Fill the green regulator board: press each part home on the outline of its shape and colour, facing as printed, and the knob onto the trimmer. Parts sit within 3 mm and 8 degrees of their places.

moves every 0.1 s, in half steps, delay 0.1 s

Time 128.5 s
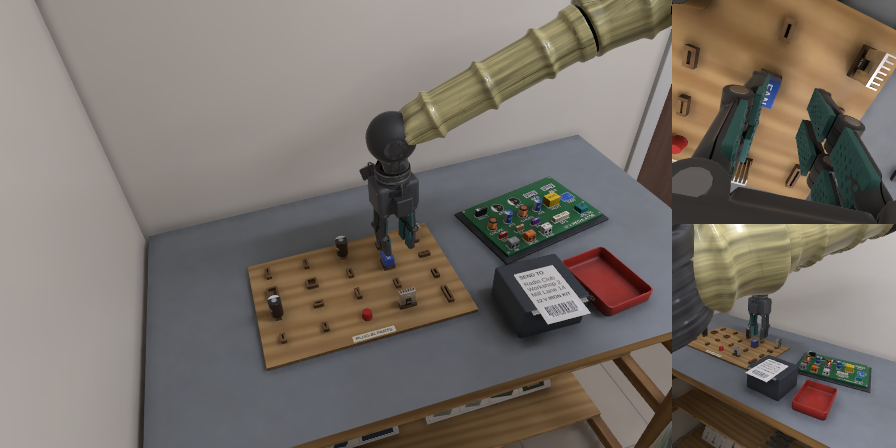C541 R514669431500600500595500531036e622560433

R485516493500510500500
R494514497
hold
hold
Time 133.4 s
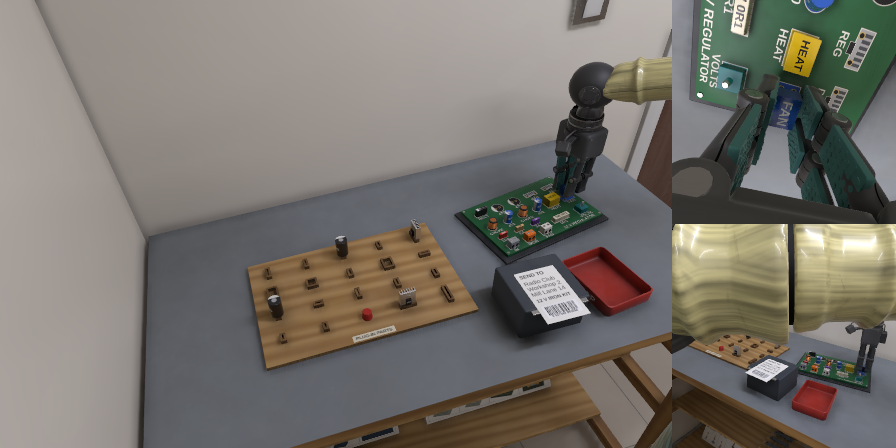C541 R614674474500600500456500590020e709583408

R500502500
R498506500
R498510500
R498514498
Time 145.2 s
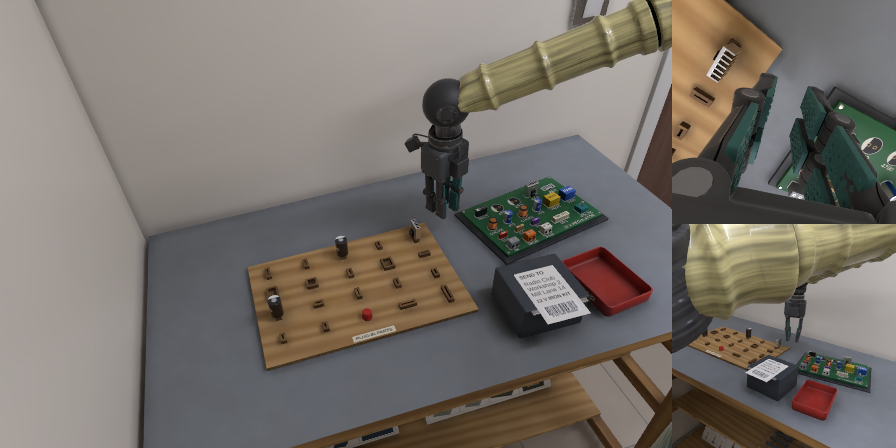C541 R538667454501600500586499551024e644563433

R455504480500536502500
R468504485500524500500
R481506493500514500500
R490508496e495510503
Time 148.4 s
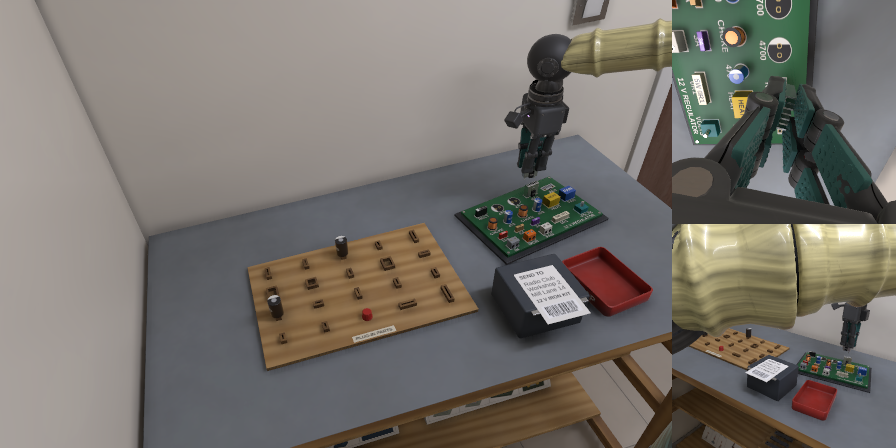C541 R599661481499600500473500596010e698577416

R540540517500472498500
R517534507502488498500
R504526501
R498516498500498500500
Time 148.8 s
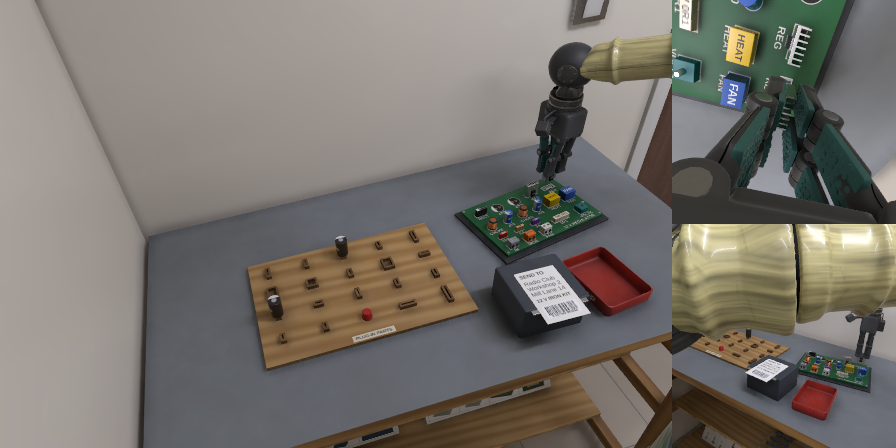C541 R607669484500600500457500590010e700579415

R498506498
hold
hold
hold
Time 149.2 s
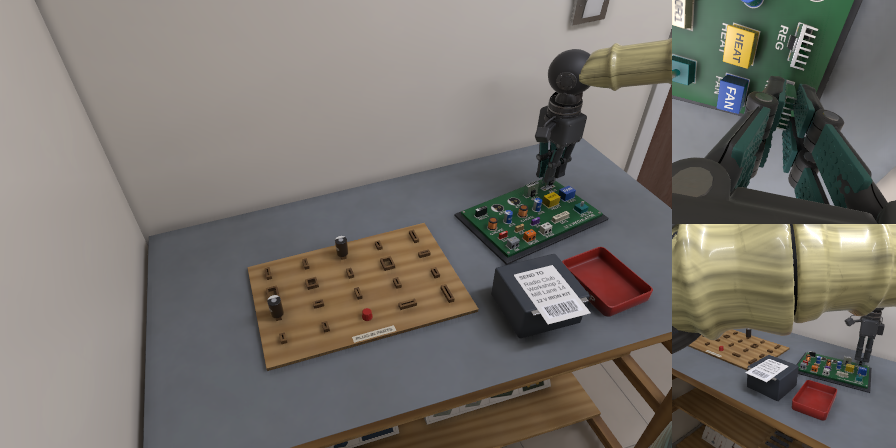C541 R607671484500600500456500590010e699579415

hold
hold
R498502498
R498506500
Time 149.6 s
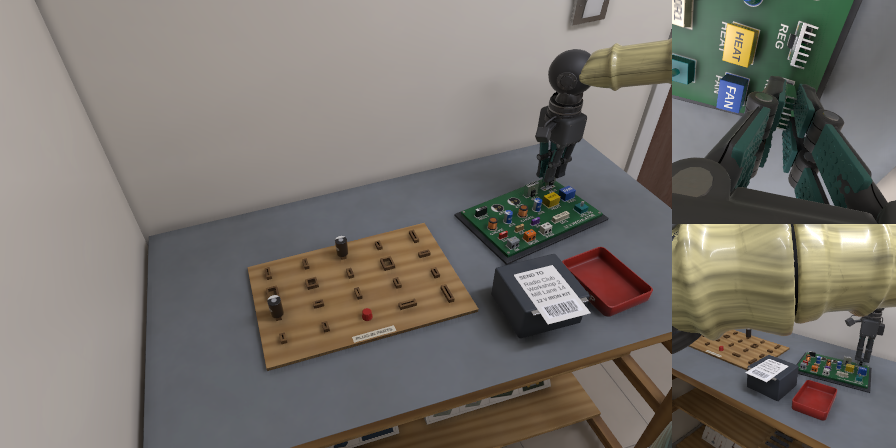C541 R607671484500600500456500590010e699580415

R498512500
R498514500
R498518500
R500524500
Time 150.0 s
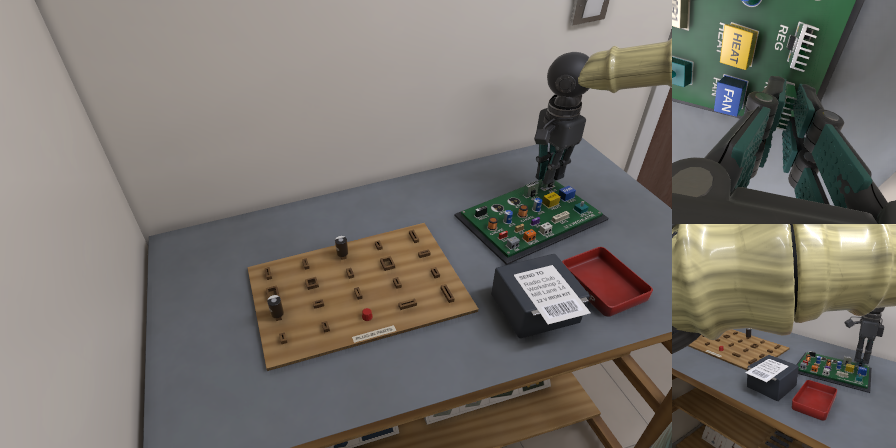C541 R607672484500600500456500590010e699579416

R500526498500502500500
hold
hold
hold
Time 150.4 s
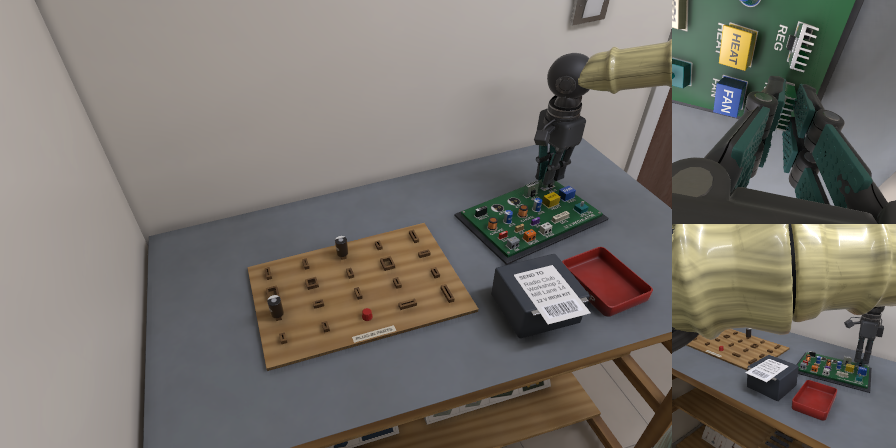C541 R607673484500600500457500590010e699580416

R500514500500496500500
R500508500500494500500
R498506500500494500500
R498506500500492500500
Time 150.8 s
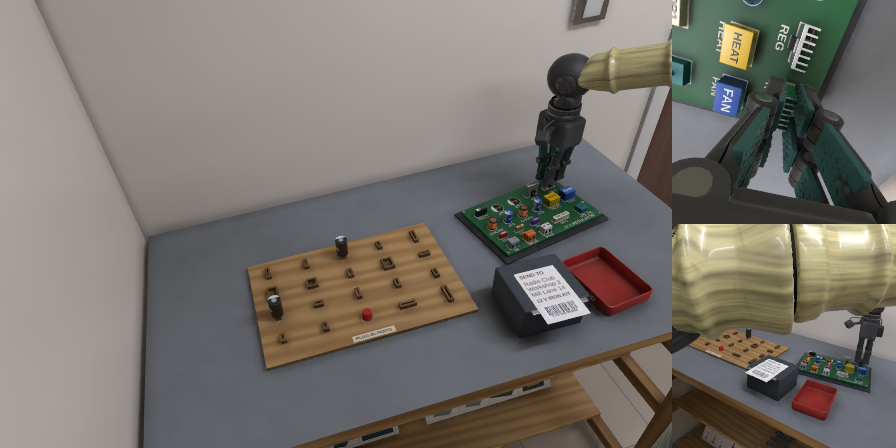C541 R607673484500600500454500589010e699580416

R498508500
R498510500
hold
hold
R498508500500504500500
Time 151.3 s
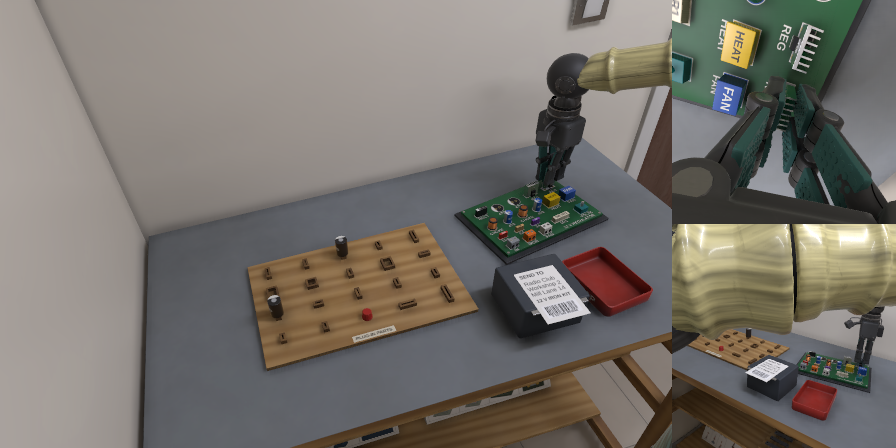C541 R607673484500600500452500588010e698579416

R500506500500508500500
R500506500500508502500
R498506500500508502500
R498506498502510500500
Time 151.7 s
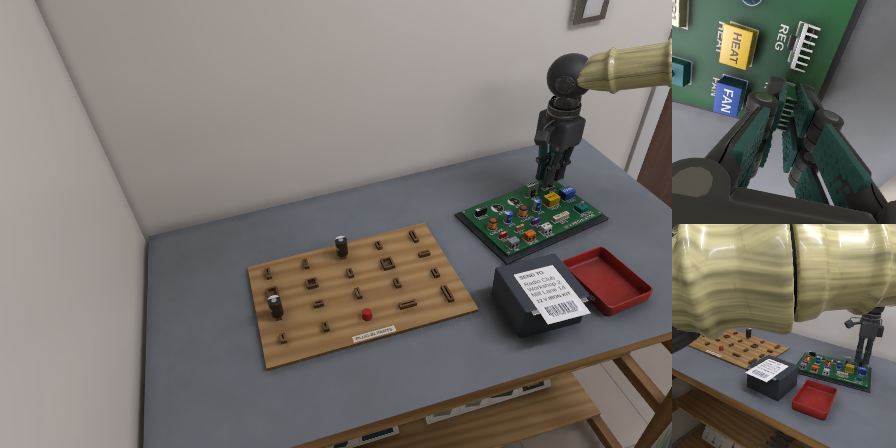C541 R607673484500600500457500590010e698579416

R498506500502510500500
R498508500
R498510500
hold
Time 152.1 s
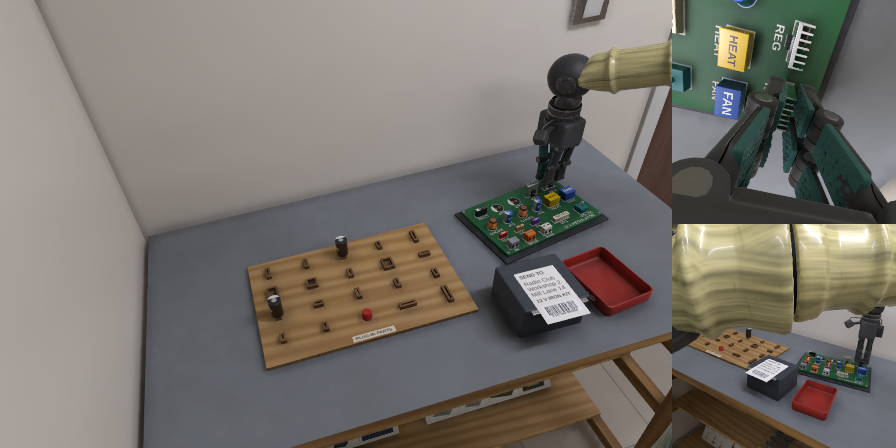C541 R607673484500600500461500592010e698579416

hold
R498506500e502510500
R498500500
R498494500
R498490500
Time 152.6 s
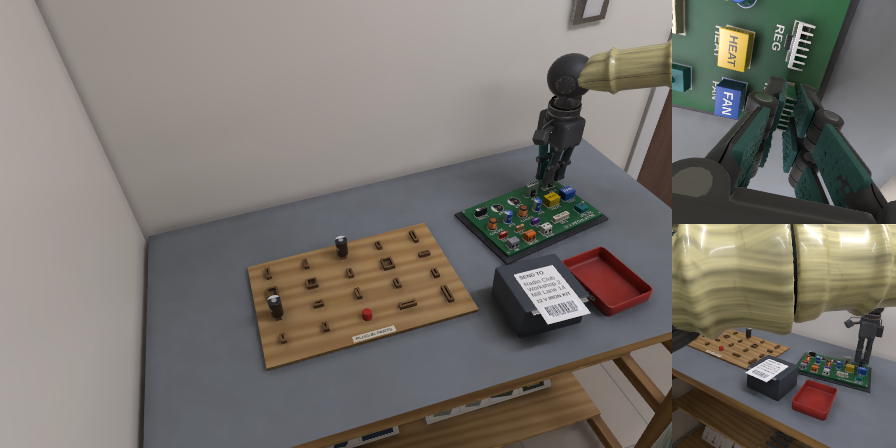C541 R607672484500600500461500592010e699580415

R498494498500502500500
R500496498
hold
hold
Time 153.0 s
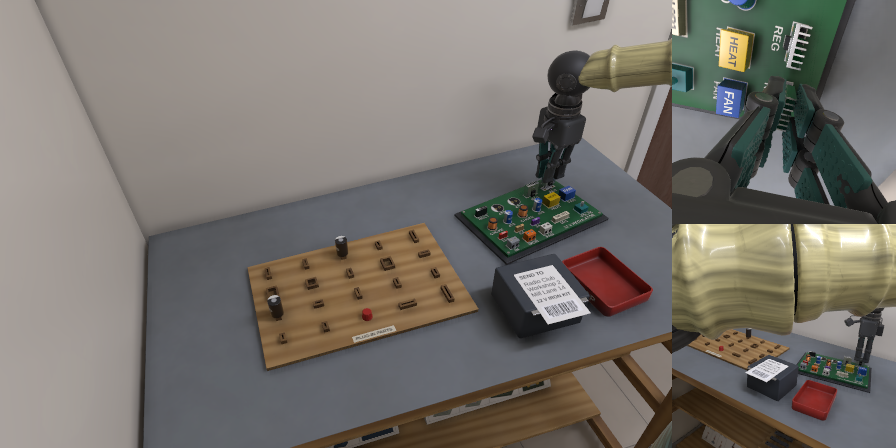C541 R607671484500600500462500592010e699580415

R498502498500496500500
R498506498500490500500
R500510498
R500514500
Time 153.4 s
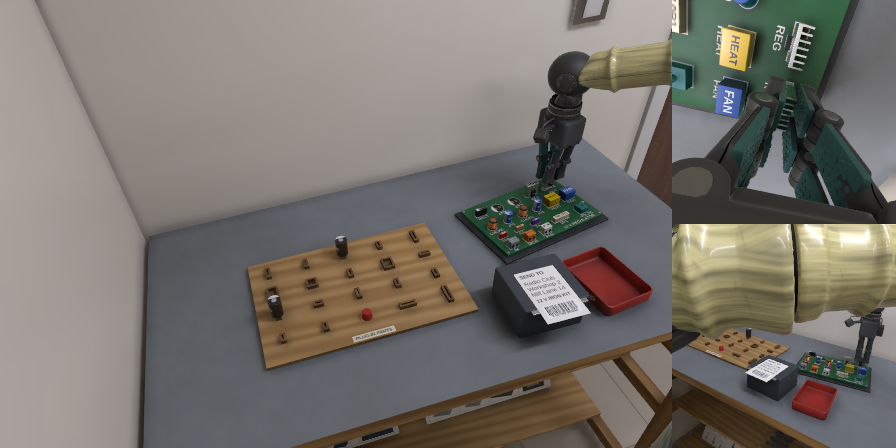C541 R607672484500600500458500591010e699580415

R500518500
R500524498
hold
hold
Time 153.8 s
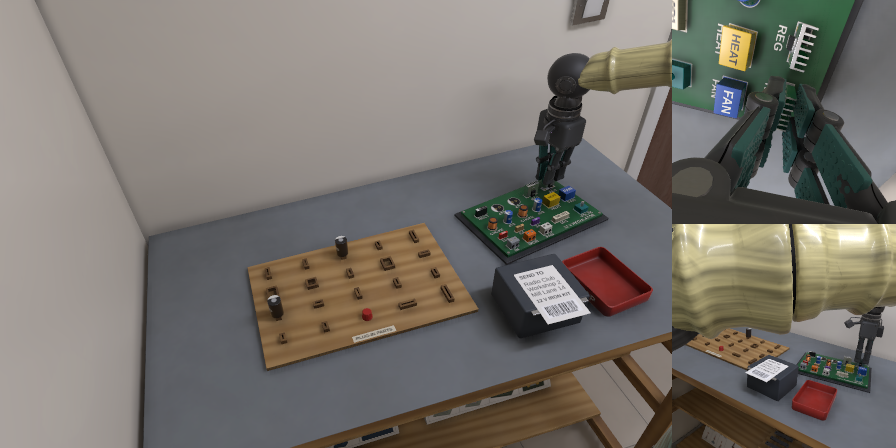C541 R607673484500600501458499591010e699580416

R500514500
R500504500
R500496500
R500492498
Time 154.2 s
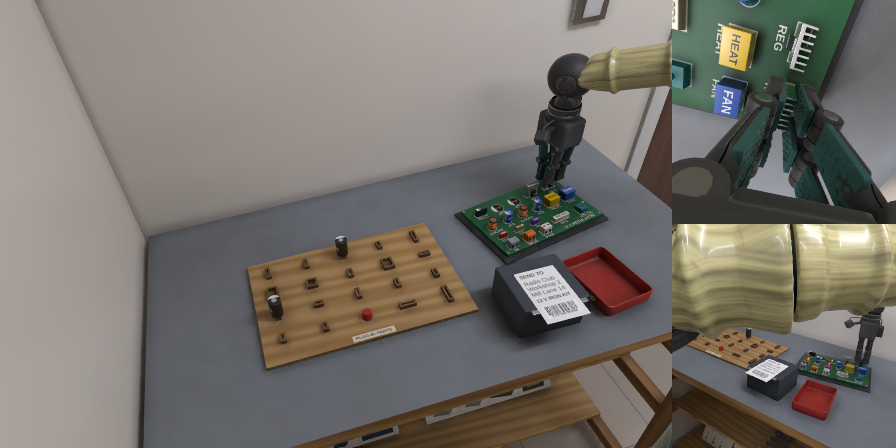C541 R607673484500600500458500591010e699580416

R498492498
hold
R498498500
R500498500
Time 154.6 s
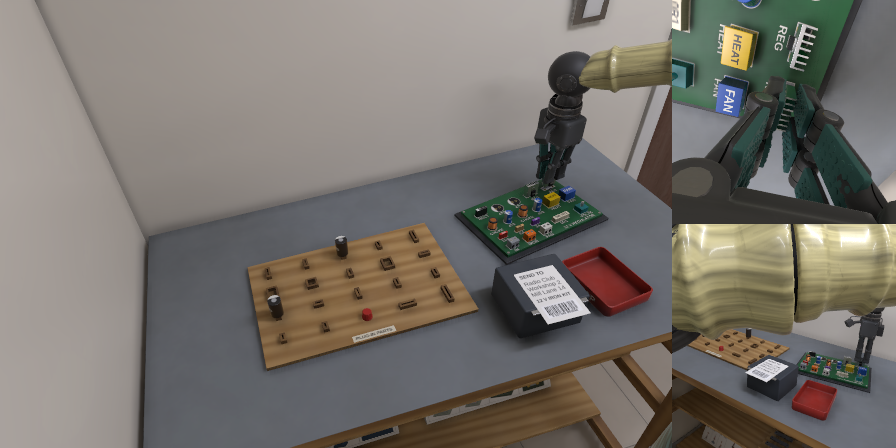C541 R607672484500600500458500591010e699580415

hold
hold
hold
R498500500
R498502500
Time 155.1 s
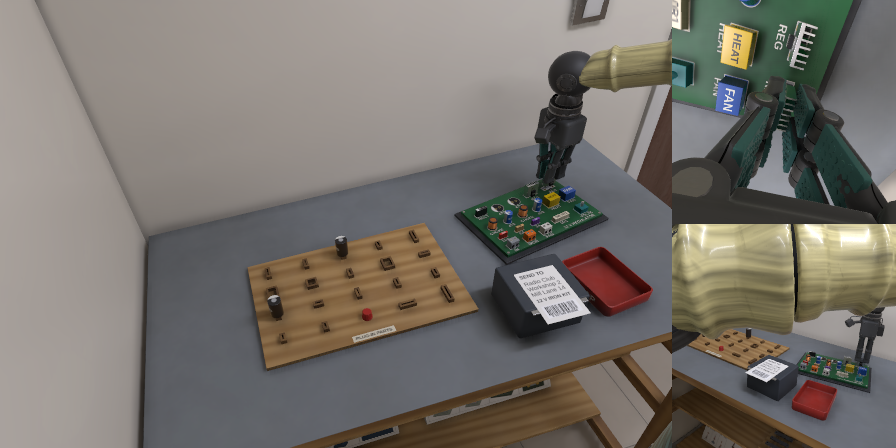C541 R607672484500600500458500591010e699580415

R498504498
hold
hold
R500500500
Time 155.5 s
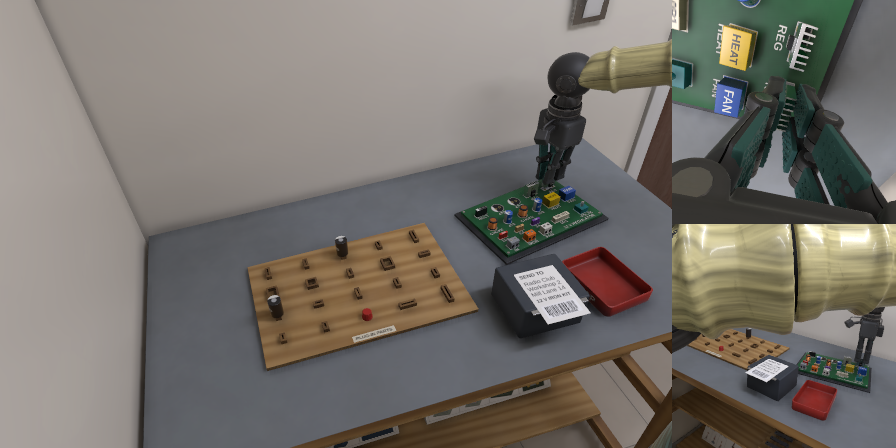C541 R607672484500600500458500591010e699580415

R500502500
R500504498
hold
R500506500
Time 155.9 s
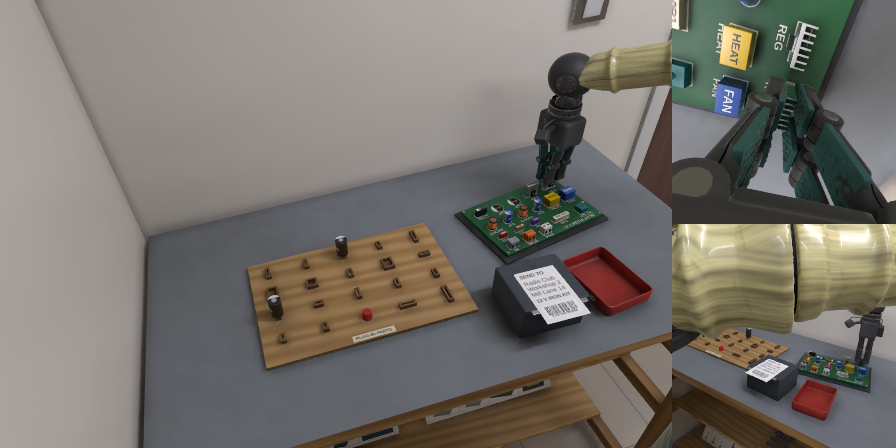C541 R607673484500600500458500591010e699580415

hold
hold
R500504498
R500506498
hold
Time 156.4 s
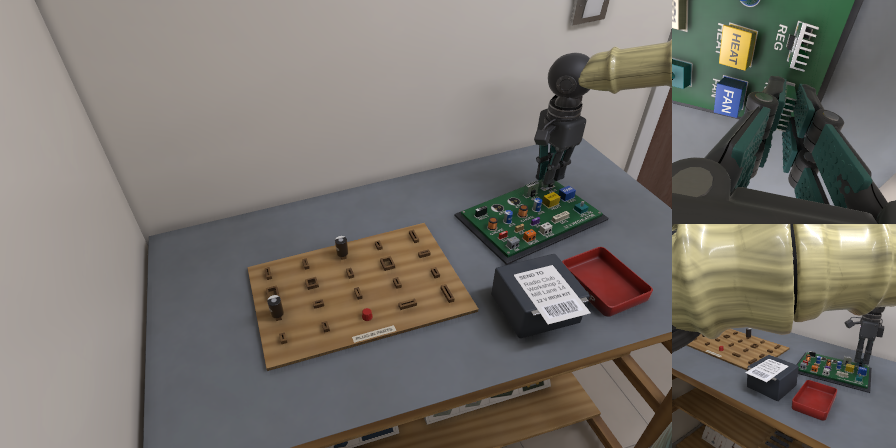C541 R607673484500600500458500591010e699580415

R500508498500498500500
hold
R500508498
R500510498500498500500
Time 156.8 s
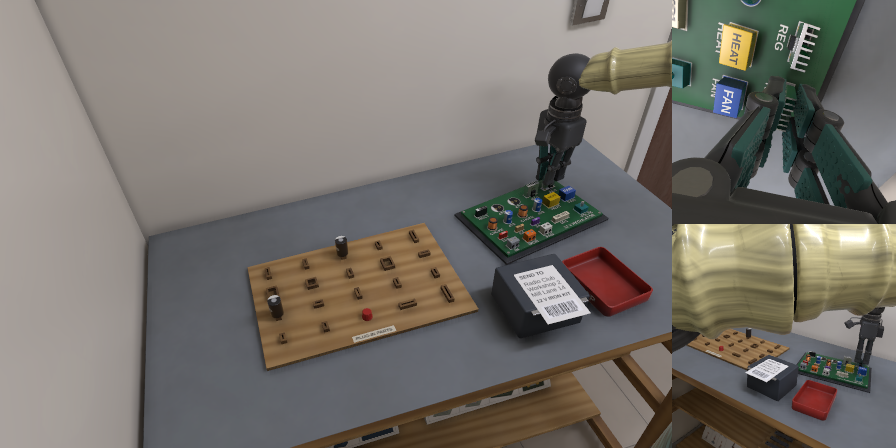C541 R607673484500600500457499590010e699580415

R500512500
R500512500498498500500
hold
R500512498
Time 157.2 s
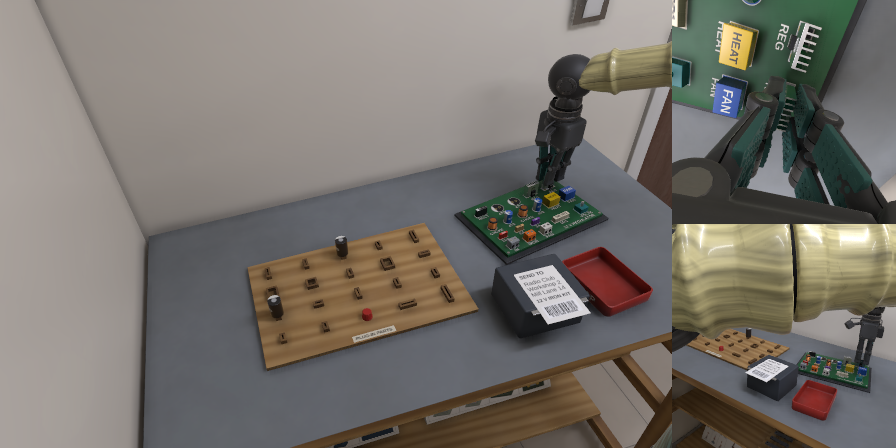C541 R607674484500600500456500590010e699580416

R500514498500500498500
hold
R500514498
hold
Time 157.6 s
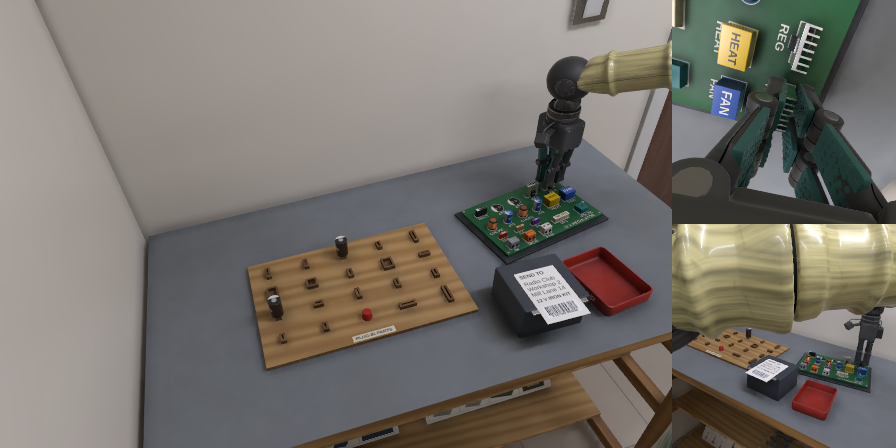C541 R607674484501600500456500590010e698580416

R500512500500502500500
R500514500
hold
R502516498
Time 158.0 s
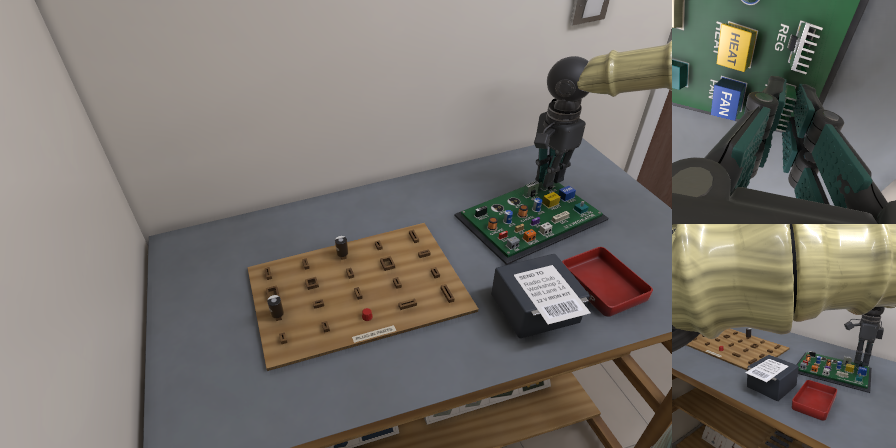C541 R607674484500600500456500590010e698580416

hold
R500500502500500500500
hold
hold
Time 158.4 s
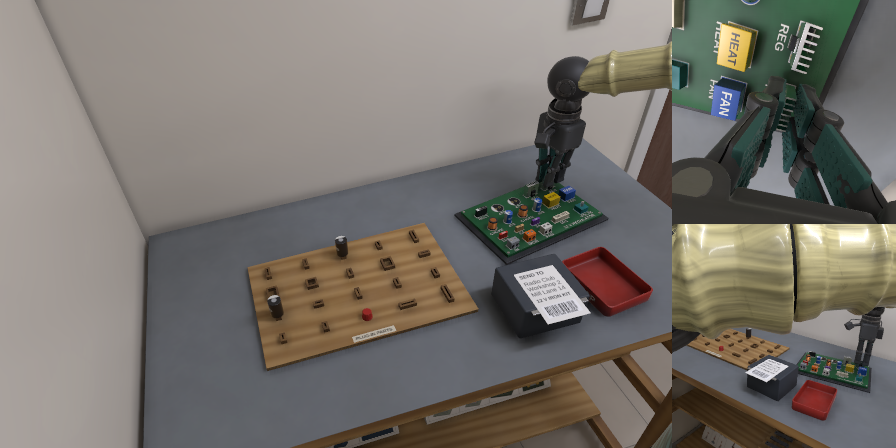C541 R607674484500600499456500590010e698580416

hold
hold
R498500502502500500504
R498498502502500500511
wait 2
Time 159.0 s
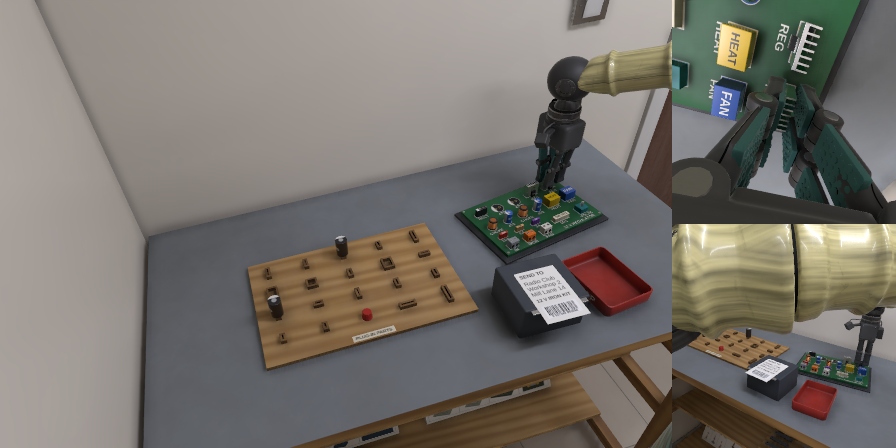C541 R607674484500600500456500590010e698580416

hold
hold
R500498498
R500496498
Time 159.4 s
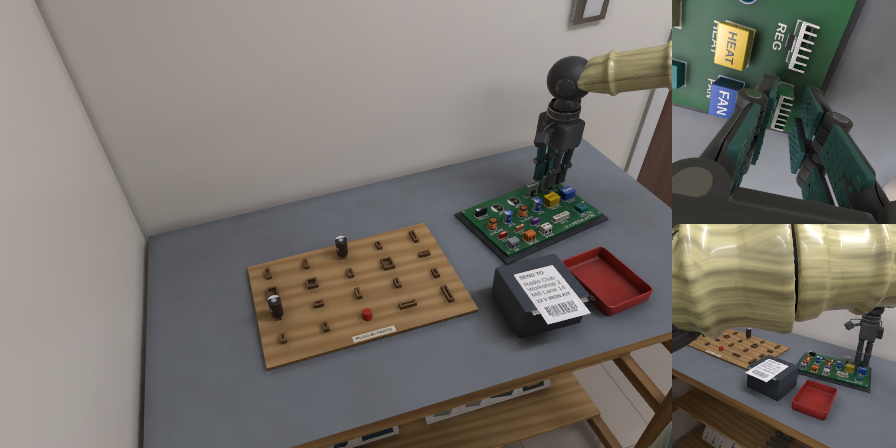C541 R607674485500600500456500590021e699580416

R500486498
R494474497500502498500
R479468492500508500500
R458468485500516500503
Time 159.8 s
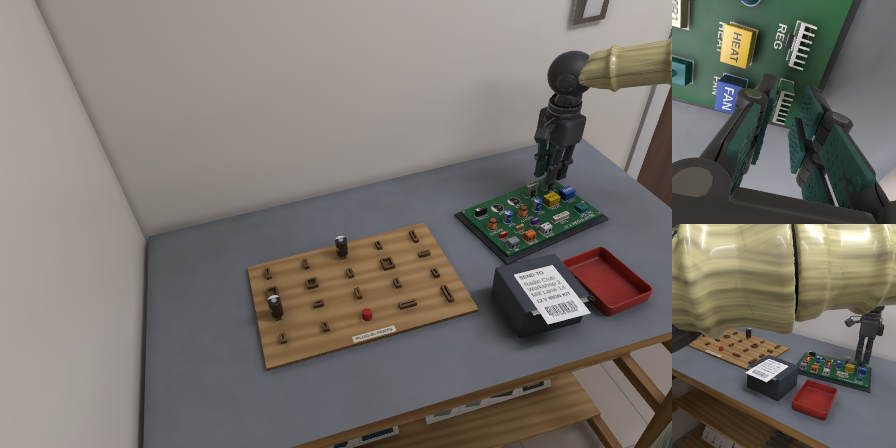C541 R605670484500600501459499591021e698578416

R428480472500530500500
R401490463500542500504e440476533
R386496457500548500500e425476538
R380498454500548500500e416476539
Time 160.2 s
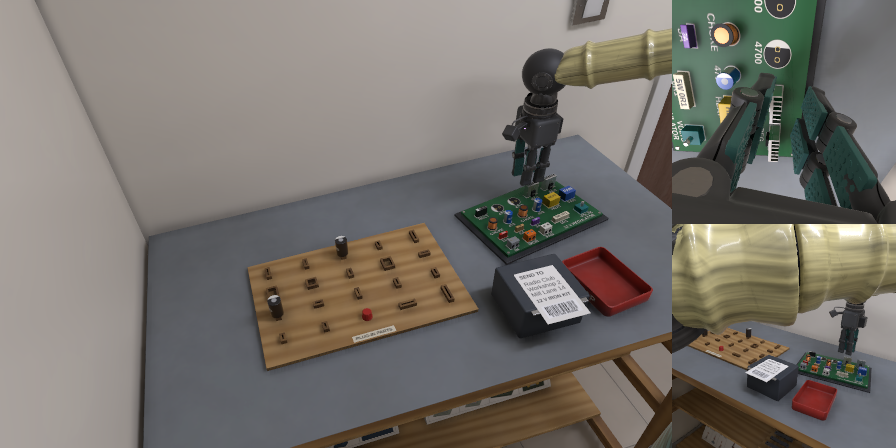C541 R586667477500600500486500599026e687573422

R382498454500550500500e409474538
R382498456500550500505e409478534
R380500456502550502500
R380500456502550502500
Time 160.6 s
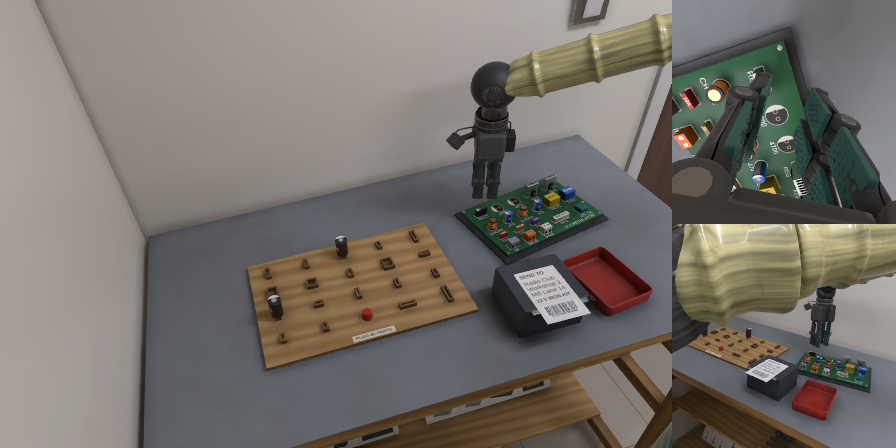C541 R560667467501600500524500597031e666567429

R382498454500550500500e397478523
R382498454500550500504e395484519
R382500456500550502500e392486514
R380498456502550502503e389488510
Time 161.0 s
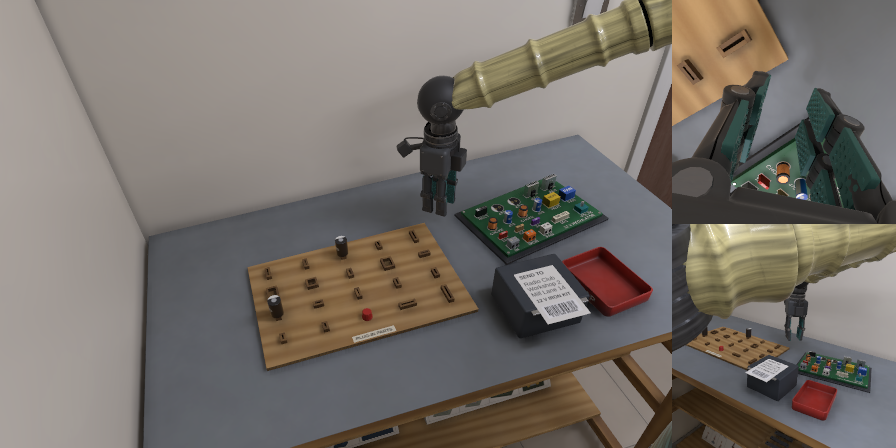C541 R534667457501600500558500581035e642563433

R382498454502550502500e392488504
R384498454500550502500e391490500
R386498457500550502500e389494496
R389500459502546500500e394494490
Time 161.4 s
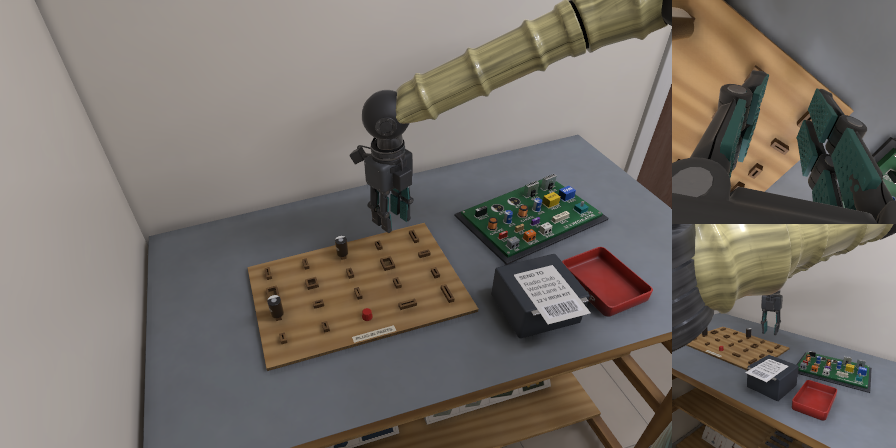C541 R509667447501600499584500554038e617561433

R405500464502540502500e409498489
R424498471502532502503e431498489
R449498479500522502503
R466500486500516502500
